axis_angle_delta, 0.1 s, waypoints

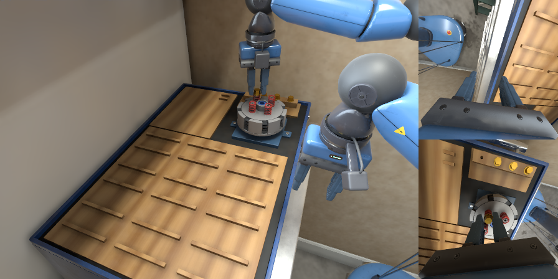R 655 -27 120, 0 0 -100, -81 -59 0, 22. L 426 189 81, 13 -1 -99, 96 25 13, 52. Base. Camera 384 557 476, 47 -61 -64, -82 -57 -6

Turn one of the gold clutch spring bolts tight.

right position: 0.0 0.0 0.0; rotation: 0.00 -0.02 1.00 24.5; gripper: 0.8
left position: 0.1 0.0 0.0
base: 0.1 0.0 0.0
